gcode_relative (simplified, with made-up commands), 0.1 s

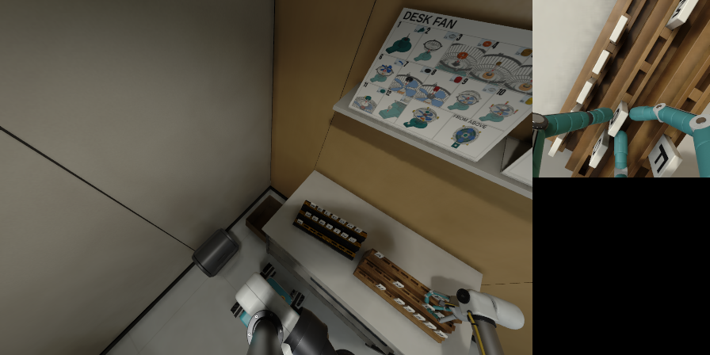R 514 -552 105, 0 1 -100, 100 1 0, 22, tips 0 -17 199, 15 9 199, -15 9 199. Base. Camera 34 35 1127, 41 38 -83, 67 -74 -1

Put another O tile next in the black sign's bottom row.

G91 G1 X-0.2 Y-0.5 Z-0.9 A0.0 B0.0 C0.0 S14.0
M100 (thumb) 0.0 3.6 -2.0
M100 (index) -5.1 -3.1 -3.5
M100 (middle) 5.0 -3.0 -3.5
